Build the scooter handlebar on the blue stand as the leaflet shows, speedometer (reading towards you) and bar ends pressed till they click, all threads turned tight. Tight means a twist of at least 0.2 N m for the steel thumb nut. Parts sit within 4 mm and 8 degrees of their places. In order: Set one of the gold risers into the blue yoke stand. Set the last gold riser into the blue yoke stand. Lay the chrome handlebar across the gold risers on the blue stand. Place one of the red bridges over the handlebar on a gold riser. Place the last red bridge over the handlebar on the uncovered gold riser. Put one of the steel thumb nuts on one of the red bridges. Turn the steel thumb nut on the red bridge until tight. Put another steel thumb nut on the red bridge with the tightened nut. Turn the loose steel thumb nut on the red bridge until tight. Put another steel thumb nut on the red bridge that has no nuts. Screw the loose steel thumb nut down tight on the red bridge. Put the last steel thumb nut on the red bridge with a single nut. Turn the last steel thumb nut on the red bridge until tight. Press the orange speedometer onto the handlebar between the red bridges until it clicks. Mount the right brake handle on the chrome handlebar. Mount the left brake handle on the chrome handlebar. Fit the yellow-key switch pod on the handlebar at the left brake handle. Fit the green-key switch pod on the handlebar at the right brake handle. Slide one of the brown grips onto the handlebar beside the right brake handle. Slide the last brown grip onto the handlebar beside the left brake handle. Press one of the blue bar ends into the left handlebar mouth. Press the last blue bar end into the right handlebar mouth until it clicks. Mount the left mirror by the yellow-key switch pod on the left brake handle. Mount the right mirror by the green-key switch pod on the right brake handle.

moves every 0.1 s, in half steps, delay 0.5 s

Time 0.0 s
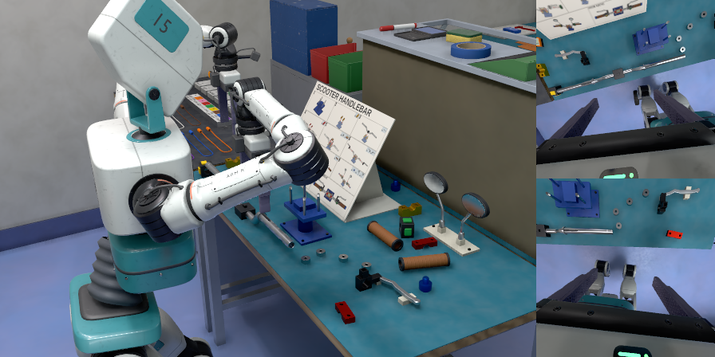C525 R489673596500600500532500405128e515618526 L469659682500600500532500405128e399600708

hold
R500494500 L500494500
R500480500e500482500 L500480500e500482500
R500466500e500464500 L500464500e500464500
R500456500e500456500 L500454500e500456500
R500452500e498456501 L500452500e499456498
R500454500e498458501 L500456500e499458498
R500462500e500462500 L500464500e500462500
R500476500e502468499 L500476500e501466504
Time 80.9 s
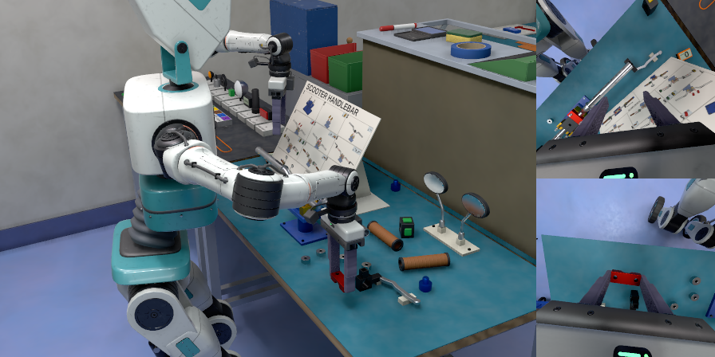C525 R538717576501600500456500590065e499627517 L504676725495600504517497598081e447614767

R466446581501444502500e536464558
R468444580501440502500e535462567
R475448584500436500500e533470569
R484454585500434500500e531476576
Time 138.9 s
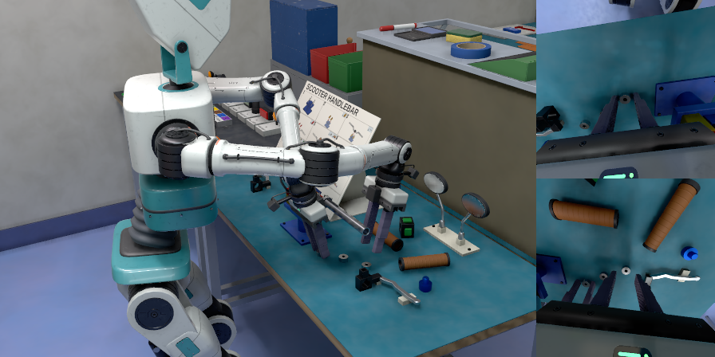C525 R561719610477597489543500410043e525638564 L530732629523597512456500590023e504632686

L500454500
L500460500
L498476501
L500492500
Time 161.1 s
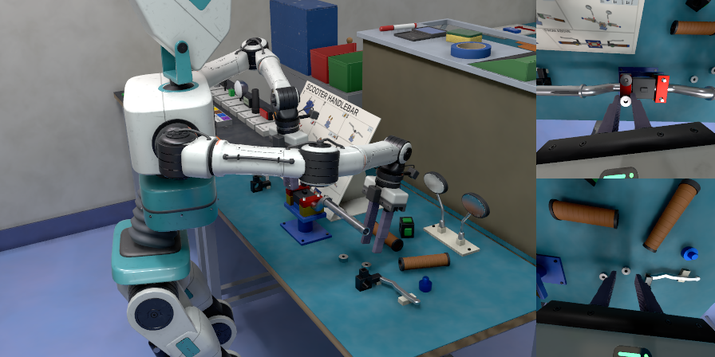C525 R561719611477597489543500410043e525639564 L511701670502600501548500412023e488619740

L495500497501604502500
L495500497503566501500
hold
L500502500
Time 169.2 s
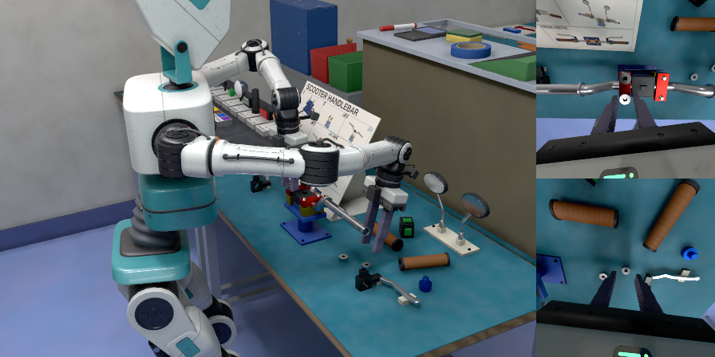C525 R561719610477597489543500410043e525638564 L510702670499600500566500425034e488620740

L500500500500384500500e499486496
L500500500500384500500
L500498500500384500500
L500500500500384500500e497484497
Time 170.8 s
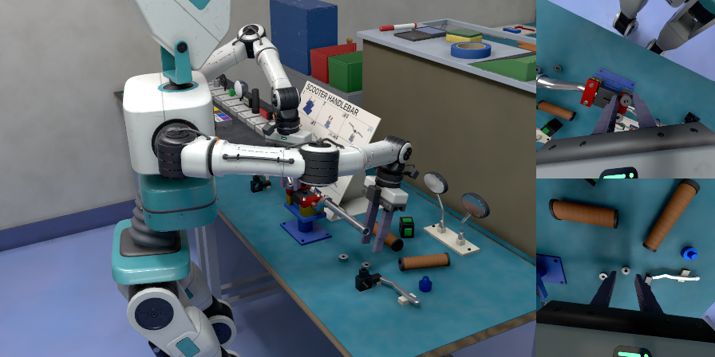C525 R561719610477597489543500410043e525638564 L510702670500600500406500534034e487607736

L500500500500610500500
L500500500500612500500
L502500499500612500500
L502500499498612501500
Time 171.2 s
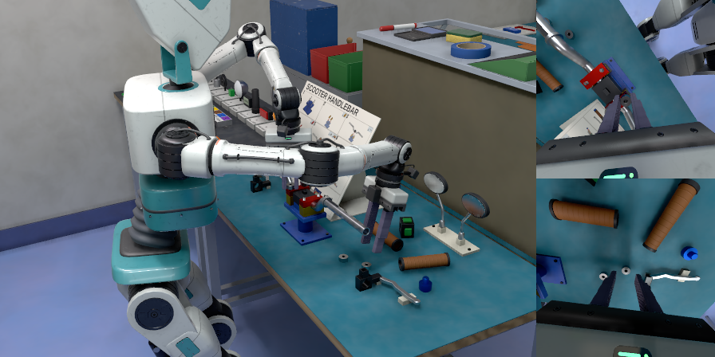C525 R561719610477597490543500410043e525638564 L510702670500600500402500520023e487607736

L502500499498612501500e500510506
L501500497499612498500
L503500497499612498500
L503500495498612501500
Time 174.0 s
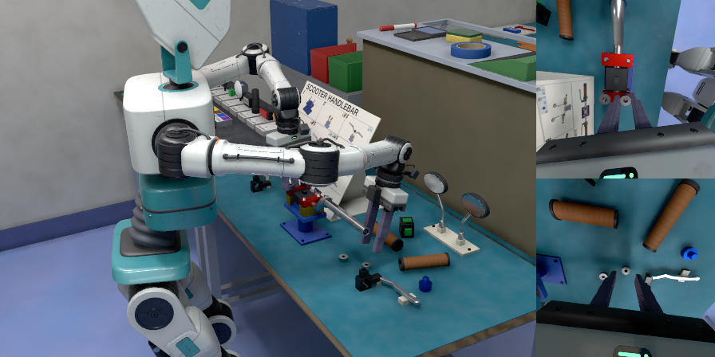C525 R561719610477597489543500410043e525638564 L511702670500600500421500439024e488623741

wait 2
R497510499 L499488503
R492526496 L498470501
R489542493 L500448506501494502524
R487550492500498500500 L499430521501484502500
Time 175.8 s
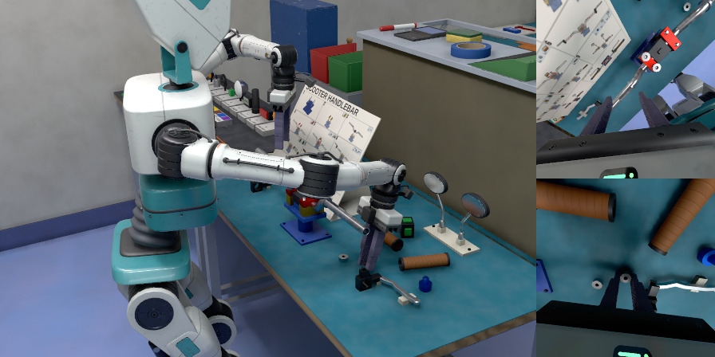C525 R558732609477597489544500410023e524645563 L504678704492600500486499401062e459616763

L456506590500444506500
L454506589499444504500
R500488500 L455508587497446505500
R500468500 L455512588497446505500
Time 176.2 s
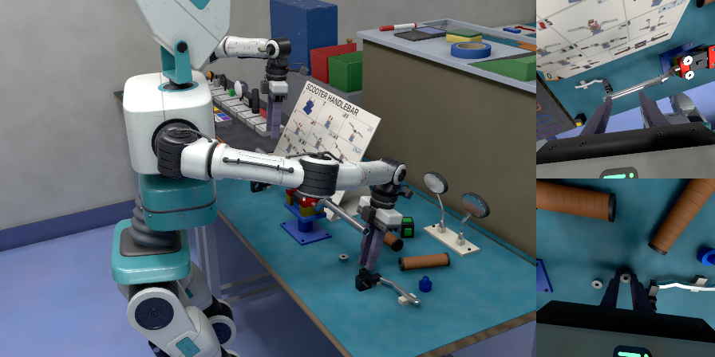C525 R558732608477597489544500410023e524645563 L496678725488599495533499405062e440622770

R500456500 L455514588497446505500
R498456501 L457516588497448503500
R500466500 L464522588497448503500e456528487
L471530590497446503500
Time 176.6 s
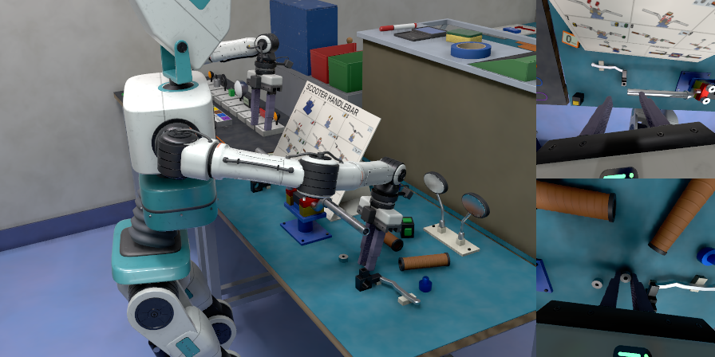C525 R558732608477597489544500410023e525644563 L486680744488599488570499428062e421631772

L483538588496448501500
L493548587498450501500
L510556581498458501500
R500500500 L528564573498468501500
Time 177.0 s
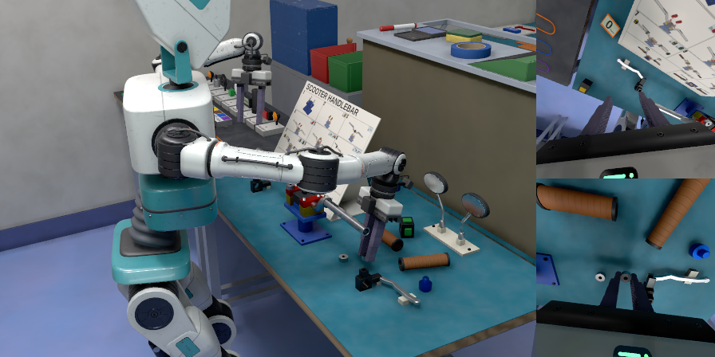C525 R557723608477597489544500410023e525640561 L476683764492598480593500462062e408637770

L543568561500482500500
L554570549502494499500
L564570540
L568568532
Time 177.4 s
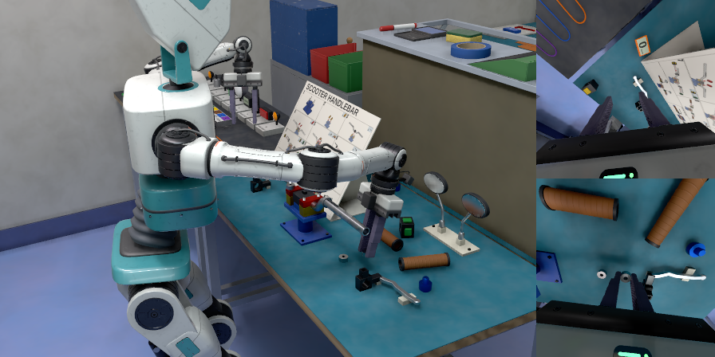C525 R558722608477597489544500410023e525640561 L473692783500597474600500501062e407638770

L560558522
L547542514e563500494
L530524507e537500496
L513510502e512500498
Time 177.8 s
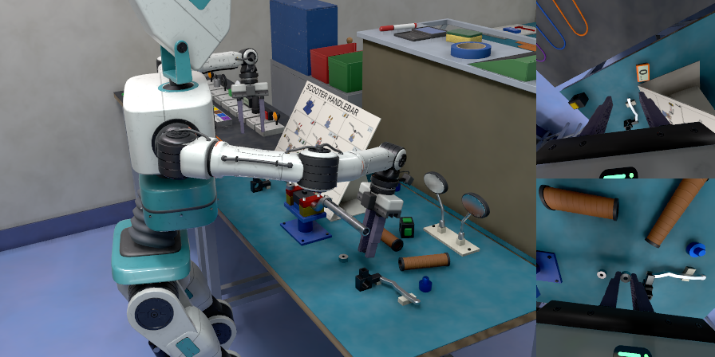C525 R558722608477597489544500410023e525640561 L482707796502596473599501514062e422634772

L504504501502500499500e498500501
Le496498501
hold
R499494509
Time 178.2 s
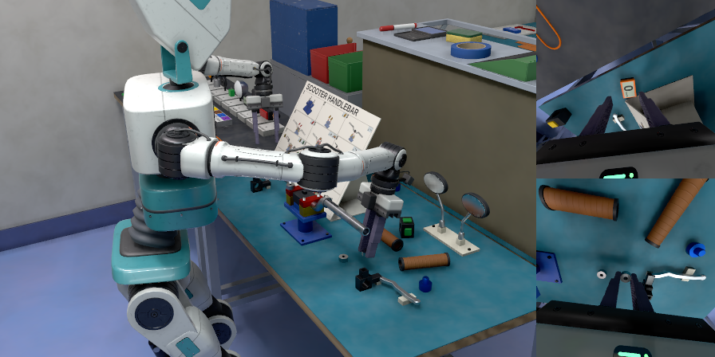C525 R558722608477597489544500410023e525640561 L493718801503596473599501513062e435634772

R495486523
R490474541
R488464559498496501500
R482454567498490501500
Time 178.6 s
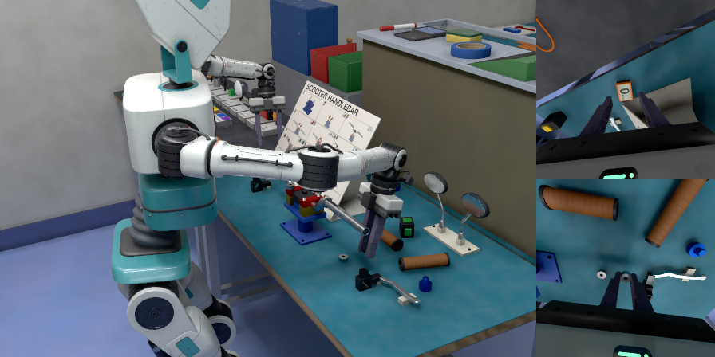C525 R558722608477597489544500410023e525640561 L494719801503597474599501513062e437634772

R479446570500486500500
R476442569503480501500
R471444566501472502500
R466450568500470500500
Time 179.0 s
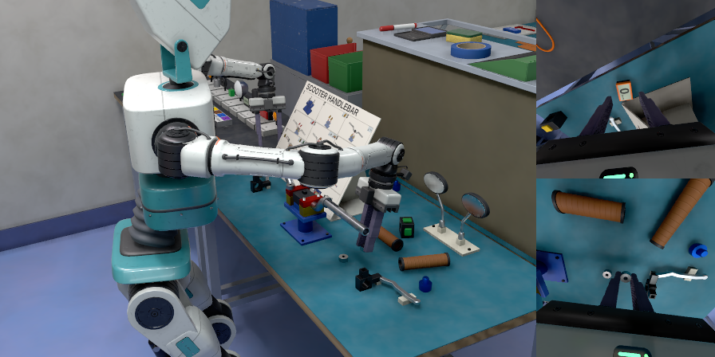C525 R556719613477597489544500410023e525638564 L494719801503597474599501513062e437634772

R460456570500470500500
R453464568500470500500
R449470568500472500500
R442476559500474500500
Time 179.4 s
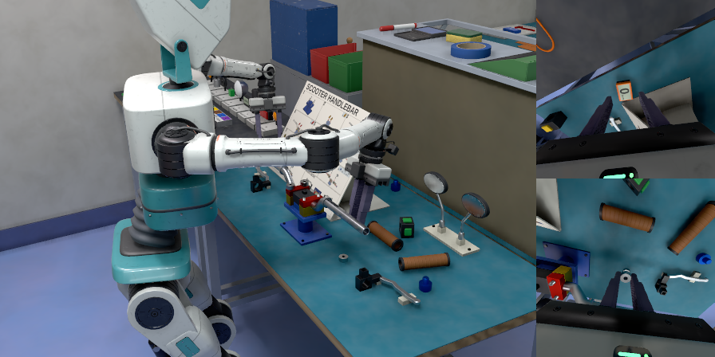C525 R551706630478597486556500417023e526632578 L494719801503597474599501513062e437634772

R439482550501478502500
R448496534501486502500
R470516518500494500500
R489520506500498500500
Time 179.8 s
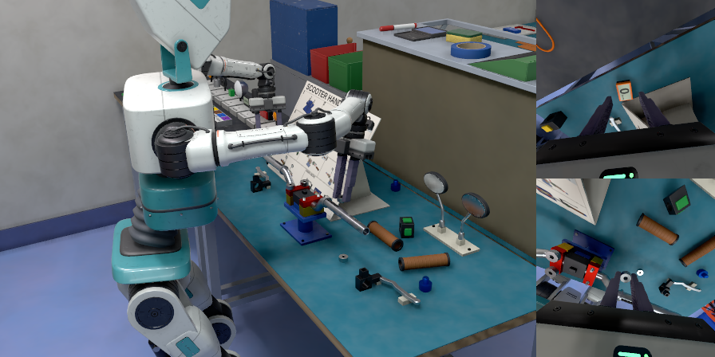C525 R543698644482597481572500430023e525629587 L494719801503597474599501513062e437634772

R498510501
R500502500
hold
hold
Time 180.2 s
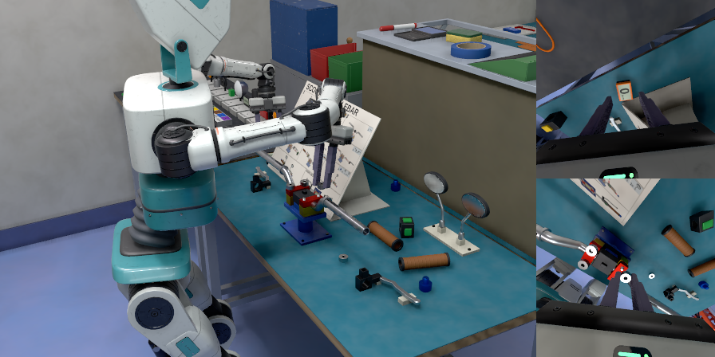C525 R530695655486597478582500443023e523628597 L494719801503597474599501513062e437634772

hold
R500502500
R502506499
R502508499
R501506502
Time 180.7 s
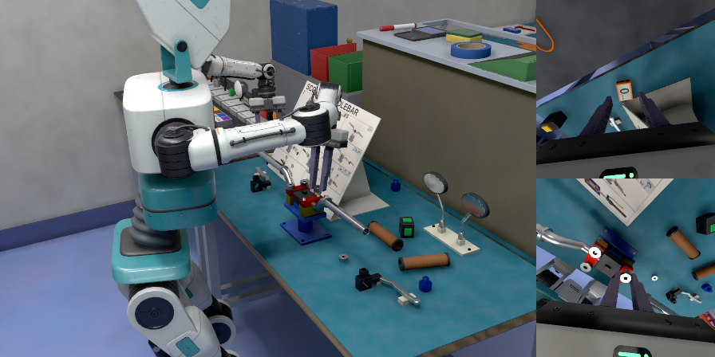C525 R529697656485597478583500444023e523628597 L494719801503597474599501513062e437634772

R501506502
R500506500
R500506500
R500506500
R500504500
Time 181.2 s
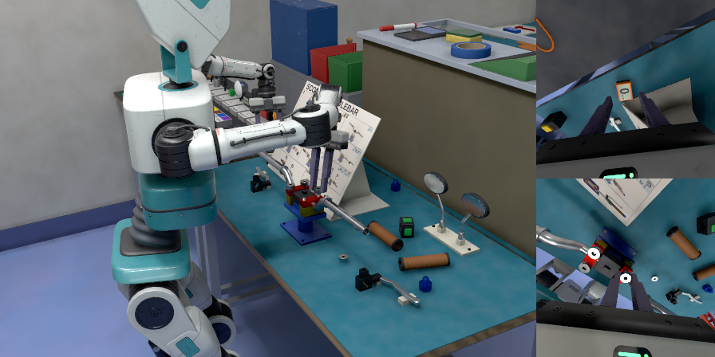C525 R530698656485597478583500444023e523629597 L494719801503597474599501513062e437634772

hold
hold
R498504501500530500500
R499504503500560500500e504502480
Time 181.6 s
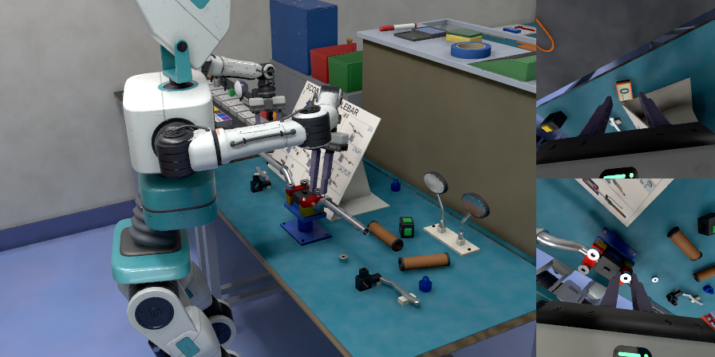C525 R530700656485597478583500444023e523630597 L494719801503597474599501513062e437634772

R499504503500570500500
R499504503500572500500
R497504503500572500500
R497504503500572500500
R497504505500572500500
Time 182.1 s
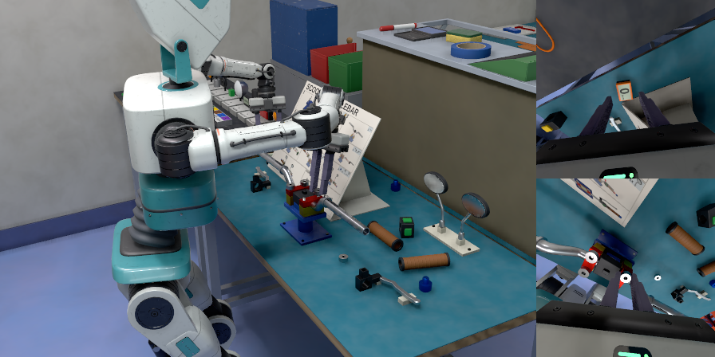C525 R530700656482597481573500432023e524630596 L494719801503597474599501513062e437634772

R499504504500572500500e505498456 L500500500
R499504504500572500500
R499504504500572500500
R499504504500572500500e499494454
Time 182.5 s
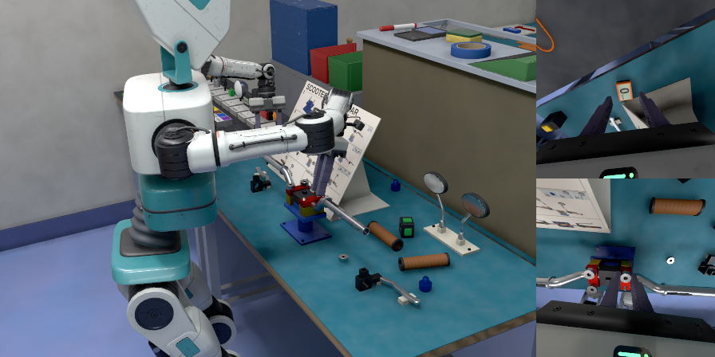C525 R529700656475597493527500404023e525630590 L494719801503597474599501513062e437634772

R499504504500572500500
R499504504500572500500
R499504504501568502514
R499504504501542502500e498490480
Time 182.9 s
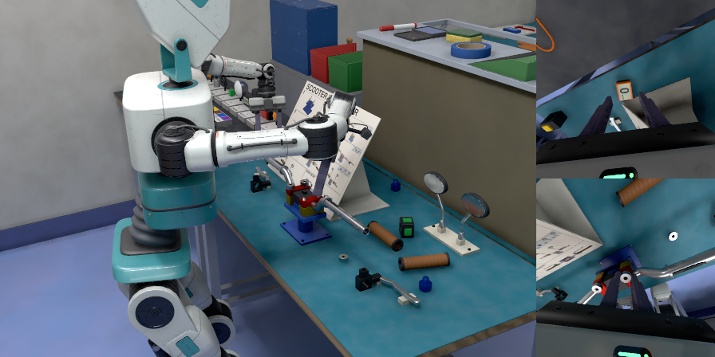C525 R529700656475597507473500404023e526630581 L494719801503597474599501513062e437633772

R499504504500514500500
R499504503500502500500
hold
hold
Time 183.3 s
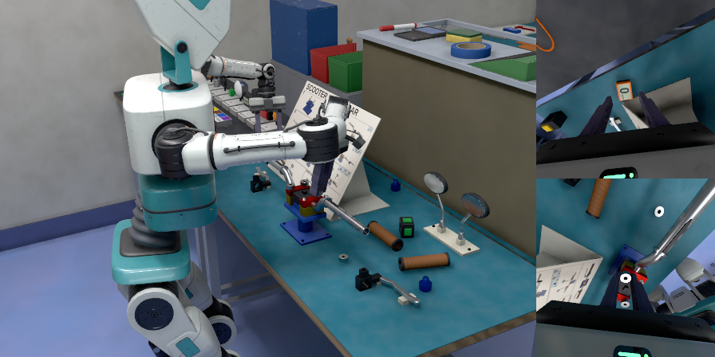C525 R530700657483597520423500436023e526628570 L494719801503597474599501513062e437634772

hold
R499500498496458495500
R501500497490418489500
R501500497489404485500
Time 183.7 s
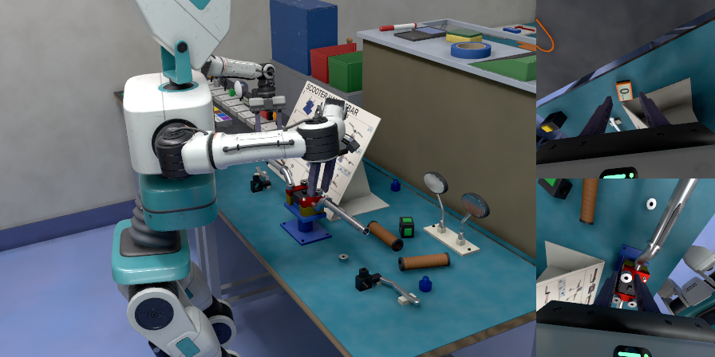C525 R529700657484597521419500441037e526627570 L494719801503597474599501513062e437634772

R501500497492402484500
R501500497496402482500
R503500497499404484500e497484522
R502498499503404482500
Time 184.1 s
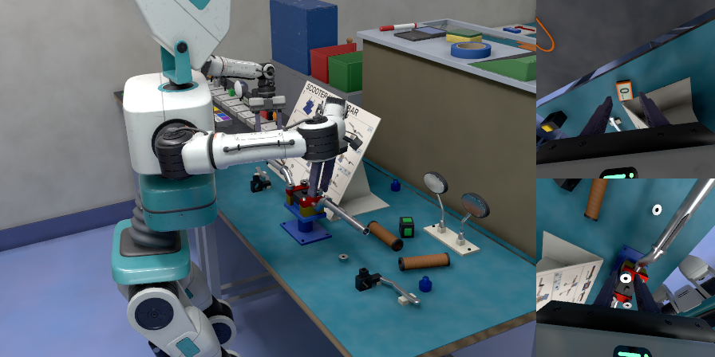C525 R530700657483598513441500419037e526627575 L494719801503597474599501513062e437634772

R503498501505404484500
R500500500505404490500
R500500500501402497463
R500500500500402500500
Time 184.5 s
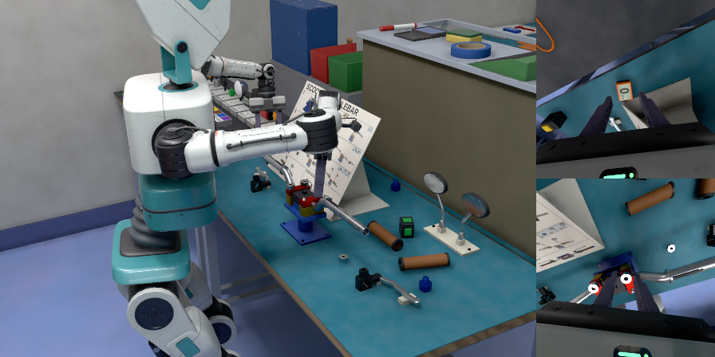C525 R530700656492600499512500401037e526625583 L494719801503597474599501513062e437634772

R500500500500410500500
R502500499500444500500
R500500500500490500500
R500500500500548500500
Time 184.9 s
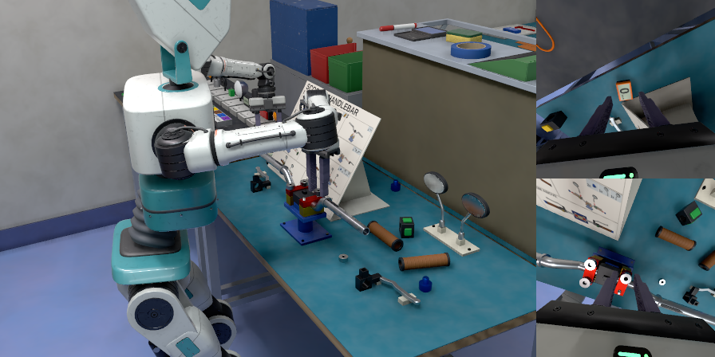C525 R530700656500600500576500435037e526625582 L494719801503597474599501513062e437634772

R500500500500594500500
R500500500500612500500e499488503
R500502500500616500500
R500502500500616500500
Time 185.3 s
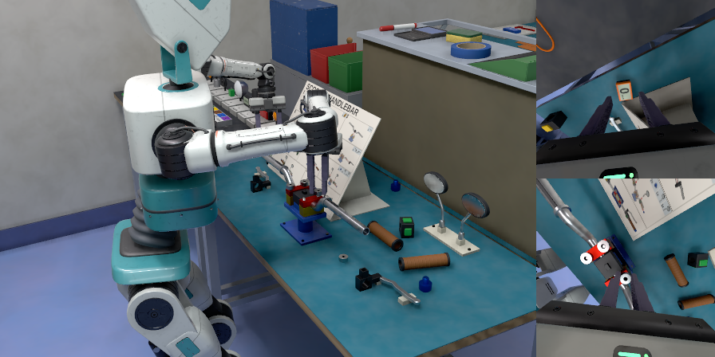C525 R530700656500600500596500471023e526627581 L494719801503597474599501513062e437634772

R501502502501616502500
R499502503501616502500
R499502503500616500500e497482503
R499502503500616500500
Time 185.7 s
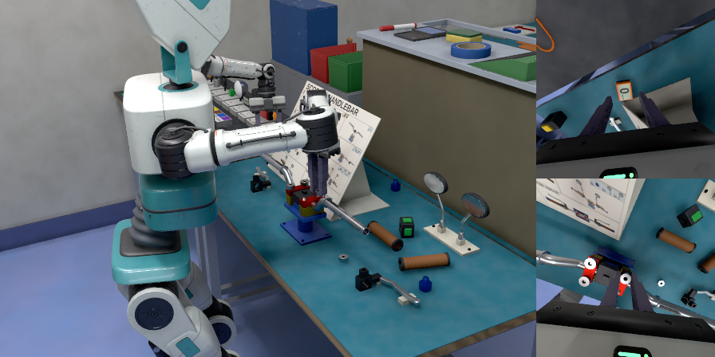C525 R530700656500600500547500412023e526625582 L494719801503597474599501513062e437634772

R499502503500616500500
R499502503500616500500
R499502503500616500500
R501502504500616500500
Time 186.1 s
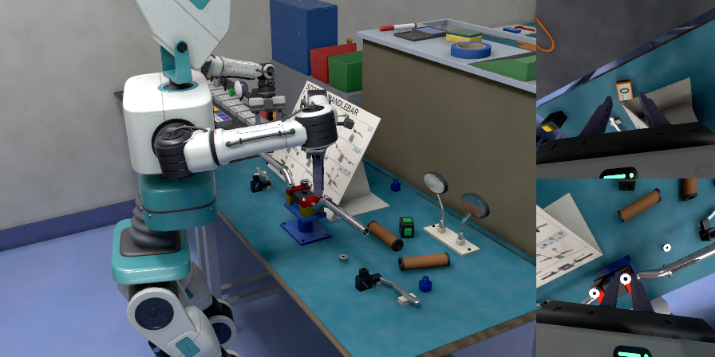C525 R530700656500600500471500404023e526624582 L494719801503597474599501513062e437634772

R501502504500616500500
R501502504502616499500
R501502504502616499500e495478504
R501502504500616500500
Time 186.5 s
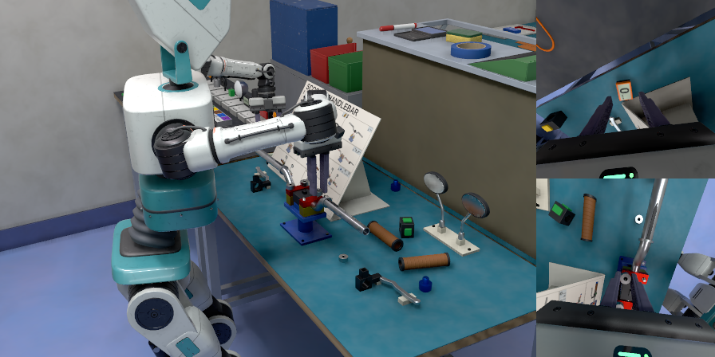C525 R530700656500600500404500472023e525620582 L494719801503597474599501513062e437634772

R501502504500616500500
R501502504502616499500
R503502503499616498500
R503502503499616498500
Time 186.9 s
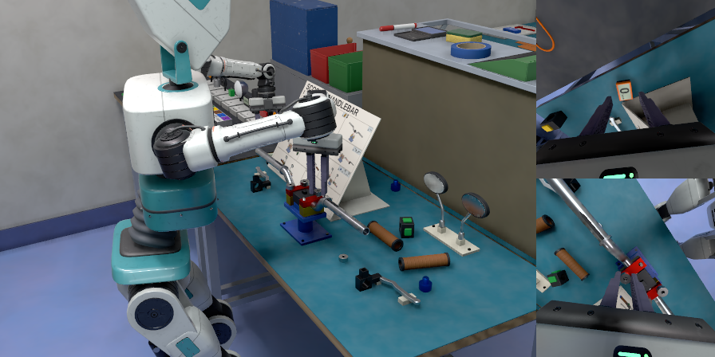C525 R530700656500600500412500548023e525618583 L494719801503597474599501513062e437634772

R503502501501616497500
R503502501499616498500
R503502501500616500511
R503502501500616500500
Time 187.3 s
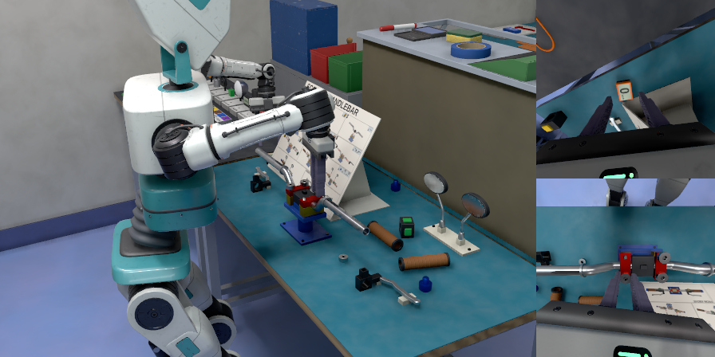C525 R530700656499600500493500600023e523613584 L494719801503597474599501513062e437634772

R503502501500608500500e487472513
R503502501500568500500
hold
R500500500
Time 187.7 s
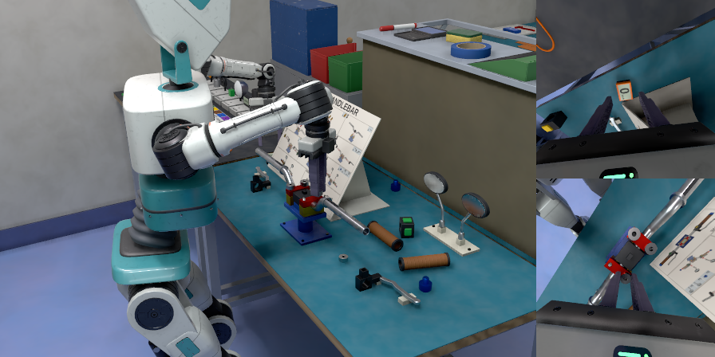C525 R530700656500600500573500569023e522609585 L494719801503597474599501513062e437634772

R499498498499500498500
hold
hold
hold
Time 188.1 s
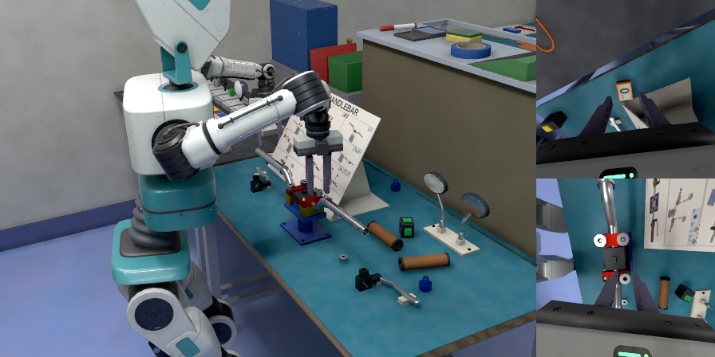C525 R530700657500600500597500523034e520606587 L494719801503597474599501513062e437634772

R498502501501450502500
R498502501501402502500
R501500502500388500500
R500500500500386500500
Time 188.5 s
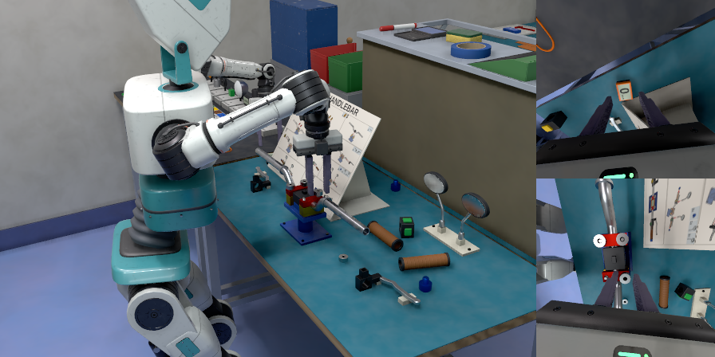C525 R530700656500600500597500523034e520605587 L494719801503597474599501513062e437634772

R500500500500384500500
R500500500502384499500
R500500500502386499500
R500500500500386500500
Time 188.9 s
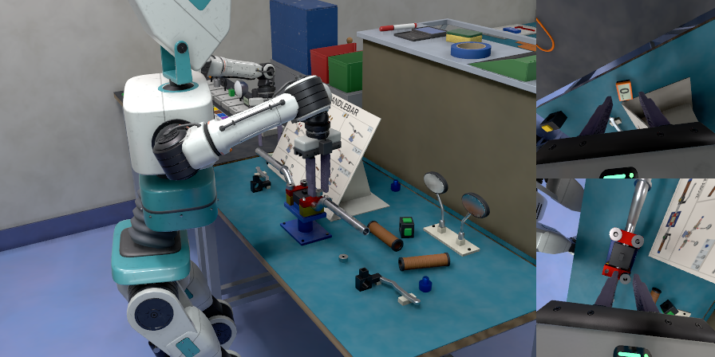C525 R530701657499600500576500565034e521608586 L494719801503597474599501513062e437634772

R500502500500384500500
R500500500500384500500
R500500500500386500500e503510497
R500500500502386499500
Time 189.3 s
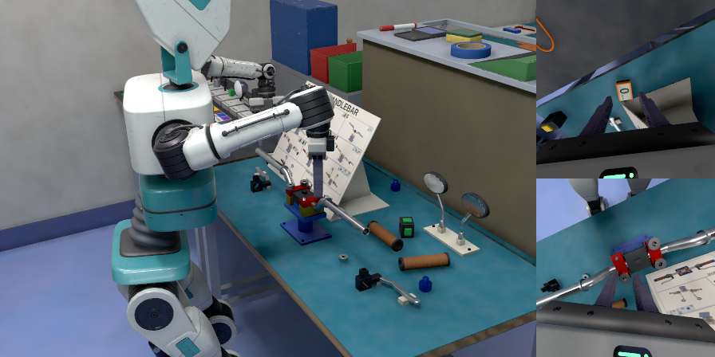C525 R530700657500600500487500599034e523614584 L494719801503597474599501513062e437634772

R500502500502386499500
R500502500500386500500
R500500500500384500500
R500500500500384500500
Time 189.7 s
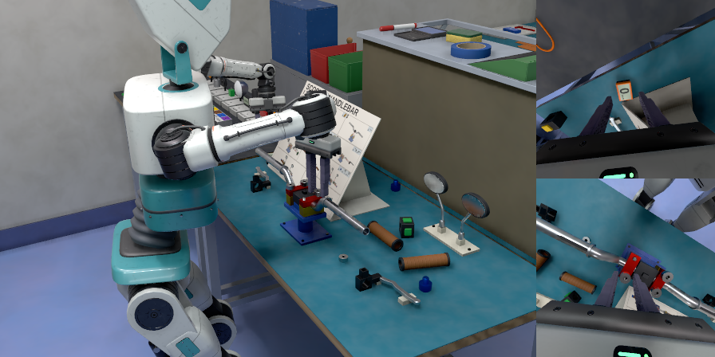C525 R530700657499600500422500562034e524618583 L494719801503597474599501513062e437634772

R500500500500386500500
R500500500500386500500e500504500
R500500500500384500500
R500500500500384500500
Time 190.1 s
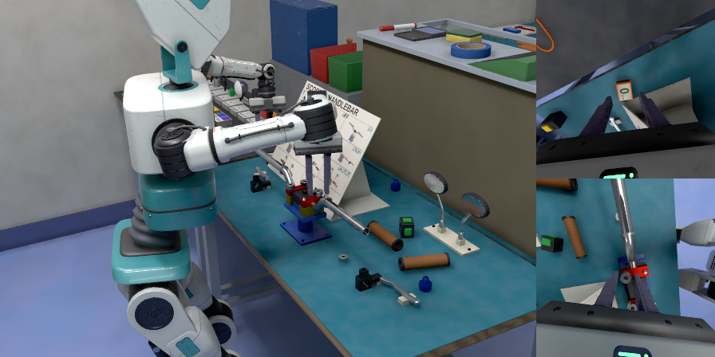C525 R530701657500600500405500469034e525621582 L494719801503597474599501513062e437634772

R500500500500386500500
R500500500500386500500
R500500500500386500500
R500500500500386500466
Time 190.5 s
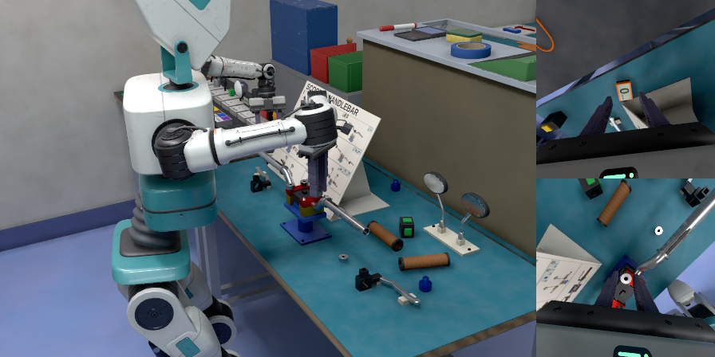C525 R530701657500600500454500411034e525623582 L494719801503597474599501513062e437634772

R500500500500384500500e501504502
R500500500500392500500
R500500500500434500500
R498500501500486500500
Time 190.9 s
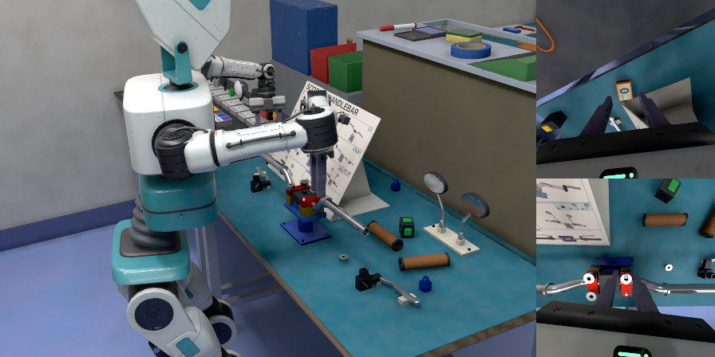C525 R530701657500600500539500408034e526625582 L494719801503597474599501513062e437634772

R498500501500546500500
R498500501500594500500
R498500501500612500500
R498500501500616500500e498486501
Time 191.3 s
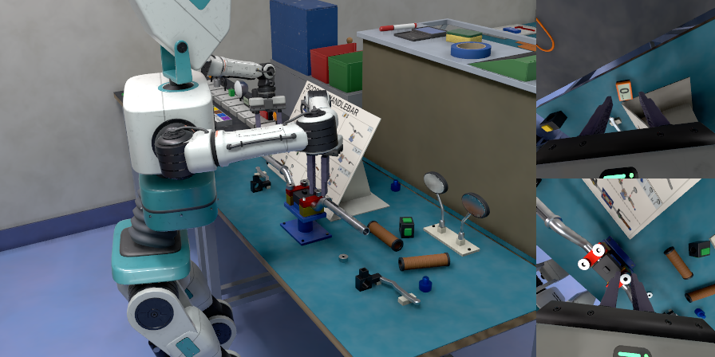C525 R530701656500600500594500466024e526627582 L494719801503597474599501513062e437634772

R498500501500616500500
R498500501500616500500
R499500503500616500500
R499500503500616500500
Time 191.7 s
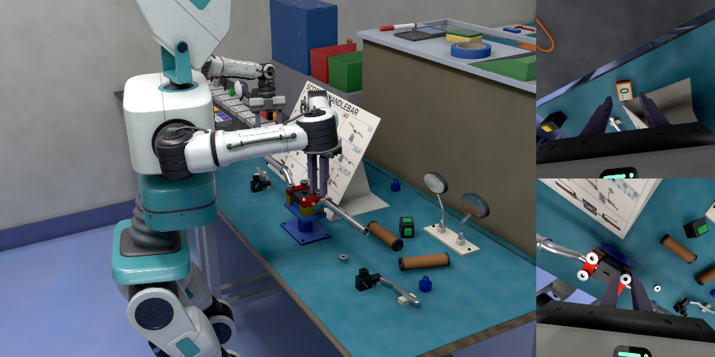C525 R530701656500600500569500428024e526626582 L494719801503597474599501513062e437634772

R499500503500616500500
R499500503500616500500e497484505
R499500503500616500500
R499500503500616500500
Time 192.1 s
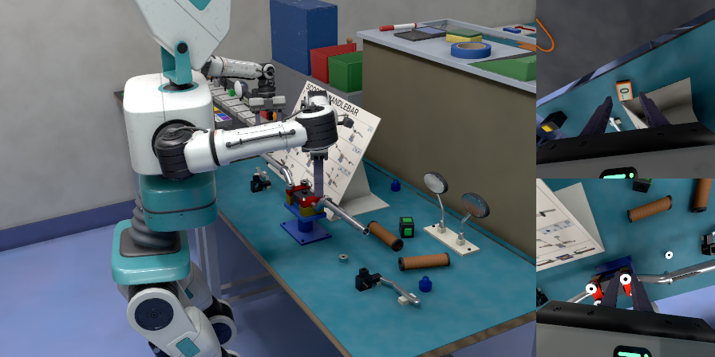C525 R530701656500600500488500401024e526624582 L494719801503597474599501513062e437634772

R499500504501616502500
R499500504501616502500
R499500504500616500500
R499502504500616500500e496482508
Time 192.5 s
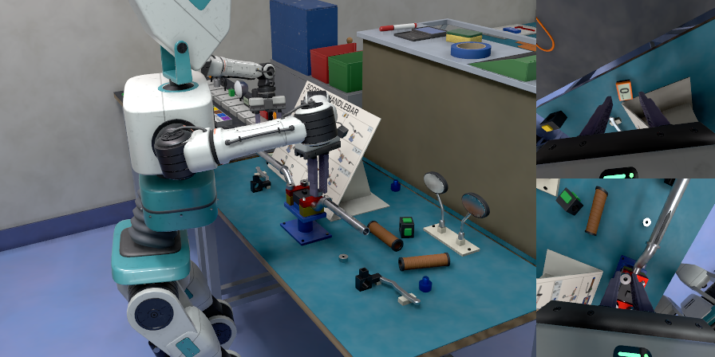C525 R530701656500600500410500457024e525621582 L494719801503597474599501513062e437634772

R501502504500616500500
R501502504500616500500
R501502504500616500500
R501502504500616500500e494480506
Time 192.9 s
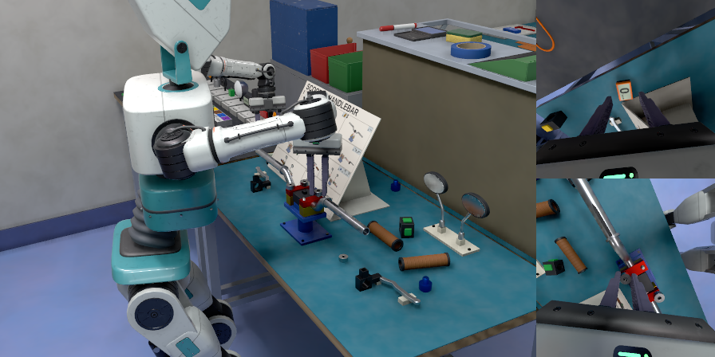C525 R530701656500600500409500543024e525619583 L494719801503597474599501513062e437634772

R501502504500618500500
R501502502500618500500
R501502502500616500500
R501502502500616500510
